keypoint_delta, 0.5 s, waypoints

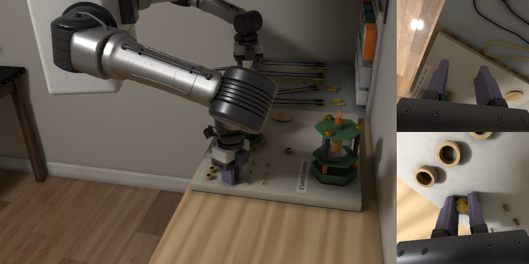R 51 689 991, 0 100 0, 71 0 70, 18. L 142 574 1464, 0 100 0, 100 0 8, 42. Base. Camera 728, -3 48 88, 100 6 0

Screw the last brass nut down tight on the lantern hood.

R501478504505500504493500496 L500500500500500500500500499 B500500500
